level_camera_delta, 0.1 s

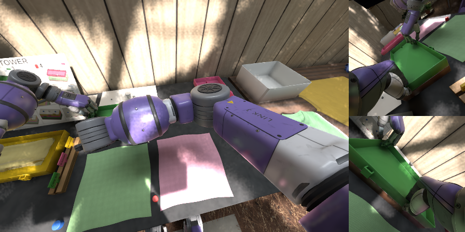R -174 430 262, 24 96 10, -20 -5 98, 0, tips 14 40 123, 18 52 125, 3 53 126, -12 53 121. L -396 428 348, 2 100 6, -98 3 -19, 0, tips 15 -39 124, 18 -52 124, 4 -52 125, -12 -52 121. Base. Camera 481, 0 78 63, 100 0 0

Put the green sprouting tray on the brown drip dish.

R501500500500501500501t500499500i501501500m500501500r500501500 L500500500500499500501t500501500i500499500m500499500r501499500 B500500500
